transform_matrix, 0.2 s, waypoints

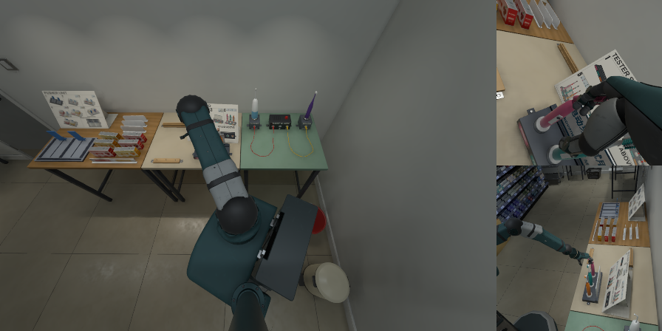R 607 -401 232, -2 0 -100, 80 -60 -1, 49, tips 15 15 124, 24 79 126, 6 79 125. Base. Head -64 57. Camera -29 110 1055, 24 -48 -84, -90 -44 0
matrix: 0.598 0.801 -0.015 0.607 0.801 -0.598 0.000 -0.401 -0.009 -0.012 -1.000 0.232; gripper: 0.049; thumb: 0.015 0.015 0.124; index: 0.024 0.079 0.126; middle: 0.006 0.079 0.125
base: 0.000 0.000 0.000
head: -1.114 1.002

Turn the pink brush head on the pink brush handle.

matrix: 0.600 0.800 -0.013 0.607 0.800 -0.600 -0.005 -0.400 -0.011 -0.007 -1.000 0.232; gripper: 0.050; thumb: 0.015 0.016 0.125; index: 0.023 0.079 0.125; middle: 0.007 0.078 0.125
